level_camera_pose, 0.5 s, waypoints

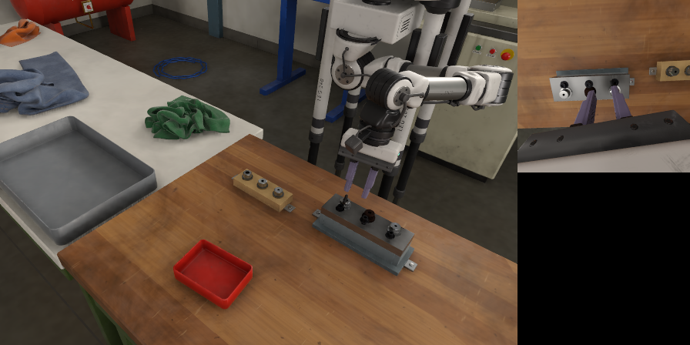R 224 535 613, -11 99 -13, -87 -3 50, 28. Base. Camera 679, 1 63 78, 100 -2 0
R556634403489599487413497550028 B500500500

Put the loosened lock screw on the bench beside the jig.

R561637396474591468423500563028
